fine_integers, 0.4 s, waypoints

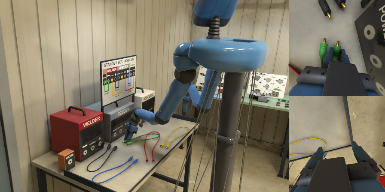R 390 -492 981, 0 0 -100, 0 -100 0, 94. L 569 111 857, 14 38 -91, 94 -35 0, 26. Base. Camera -523 1405 1713, 56 -77 -29, -80 -60 3
38976,-49213,98066,31395,0,33,9400,56890,11066,85681,-23498,-16323,-4940,2551,0,0,0

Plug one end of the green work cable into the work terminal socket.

38997,-49216,98054,31395,0,33,9400,56929,11049,85847,-23505,-16320,-4937,5,1,7,2
